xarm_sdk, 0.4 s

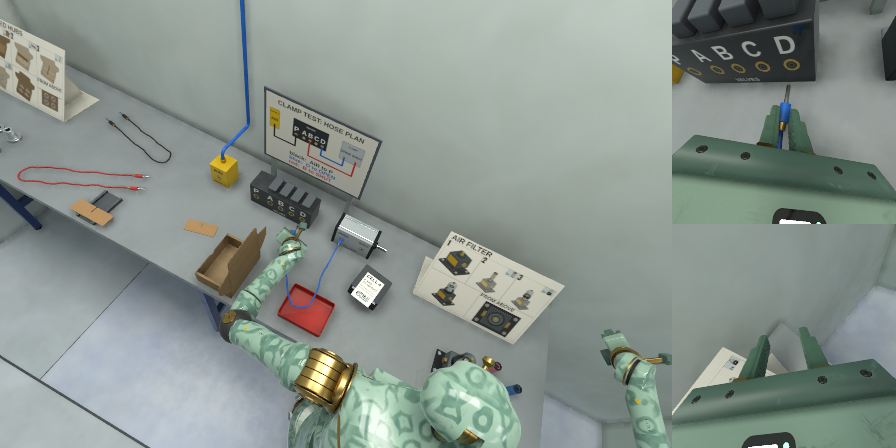R 559 -510 1175, 74 -29 -60, -55 -78 -30, 42. L 528 554 917, 69 30 -66, -1 -90 -43, 14. Base. Camera -106 287 2064, 55 10 -83, 42 -89 17
right.set_servo_cartesian([559.0, -509.7, 1175.1, -153.7, -47.9, -55.2])
right.set_gripper_position(325)
left.set_servo_cartesian([527.8, 554.4, 917.1, -146.7, -38.2, -23.0])
left.set_gripper_position(105)
base.move(0.0, 0.0, 0.0)

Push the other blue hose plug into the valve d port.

right.set_servo_cartesian([559.4, -509.8, 1174.9, -153.7, -47.9, -55.2])
left.set_servo_cartesian([557.4, 556.3, 914.6, -146.7, -38.2, -22.9])
left.set_gripper_position(1)
